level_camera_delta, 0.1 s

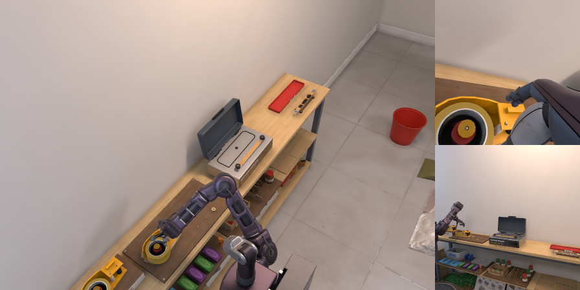R -286 1463 885, -15 99 -6, -34 1 94, 81, tips 12 -7 104, 20 86 105, 6 86 105, -9 34 56, -18 33 50. Base. Camera 2390, -2 72 70, 100 3 0

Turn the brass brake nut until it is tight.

R544471522489484521499t500500500i500499500m500500500r500500500l500500499 B500500500
